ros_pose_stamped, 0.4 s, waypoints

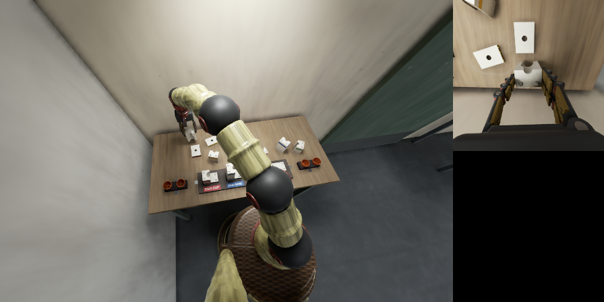R 617 462 941, 1 1 -100, -29 96 0, 57. Camera 46 203 1722, 49 2 -87, 5 -100 1
pose: {position: {x: 0.6166, y: 0.4616, z: 0.9407}, orientation: {x: -0.147, y: 0.989, z: 0.003, w: 0.006}}
gripper: {position: 0.0575}

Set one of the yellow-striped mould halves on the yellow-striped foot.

pose: {position: {x: 0.5734, y: 0.3213, z: 0.9738}, orientation: {x: 0.049, y: 0.999, z: -0.002, w: 0.002}}
gripper: {position: 0.0496}
